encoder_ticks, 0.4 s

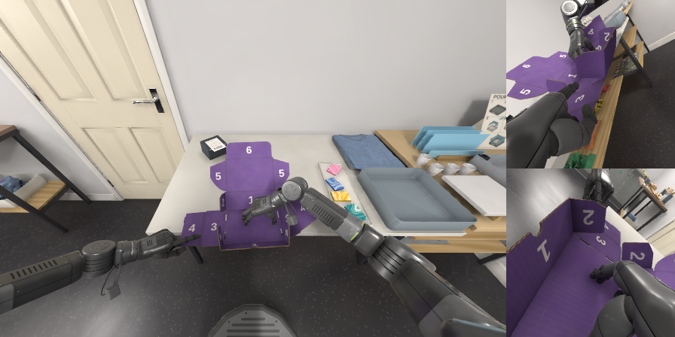R joints 43 25 -54 88 73 -68 -46, 435 -26 796, 1 2 -100, 2 100 2, 96, tips 15 -8 123, 24 106 124, 6 106 125, -10 40 66, -21 39 59. L joints 22 77 -66 105 163 -22 -116, 330 267 776, 19 -33 -93, -46 80 -38, 0, tips 33 -79 95, 27 -144 96, 6 -40 64, -10 -38 58, -22 -38 55. Torso joints 312. Base. Head 0 41. Camera 87 1 1409, 73 0 -68, 0 -100 0
2537,2329,1428,3044,2877,1279,1519,96,15,-8,123,24,106,124,6,106,125,-10,40,66,-21,39,59,2301,2928,1295,3242,3898,1794,727,0,33,-79,95,27,-144,96,6,-40,64,-10,-38,58,-22,-38,55,312,0,0,2048,2049,2518

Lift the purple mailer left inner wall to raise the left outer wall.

2540,2326,1421,3040,2868,1272,1529,96,16,-8,123,24,106,125,6,106,126,-10,40,66,-21,39,59,1928,2852,1677,3222,3905,1759,691,0,33,-79,95,27,-143,96,6,-41,64,-9,-37,59,-22,-37,55,310,0,0,2048,2048,2518
